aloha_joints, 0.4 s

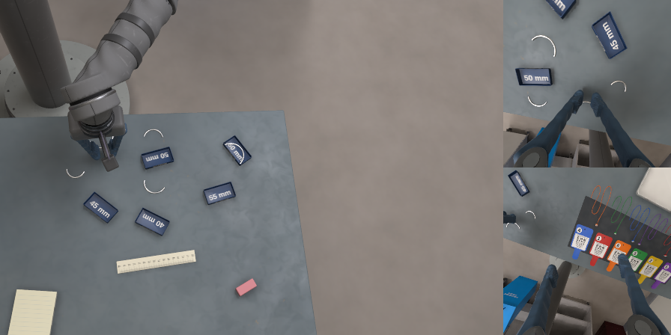R joints 83 71 -75 122 135 -122 92, 420 -341 207, 0 0 -100, 2 -100 0, 124. L joints 70 0 -81 64 103 -108 71, 564 -72 27, 0 0 -100, -44 -90 0, 16. Camera 982 -226 1110, -18 34 -92, 60 78 17
[1.223, -0.001, -1.419, 1.115, 1.796, -1.881, 1.242, 0.13, 1.446, 1.233, -1.304, 2.126, 2.353, -2.134, 1.605, 1.00]

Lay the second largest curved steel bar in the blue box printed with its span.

[1.199, 0.014, -1.437, 1.146, 1.765, -1.856, 1.286, 0.13, 1.446, 1.233, -1.304, 2.126, 2.353, -2.134, 1.605, 1.00]
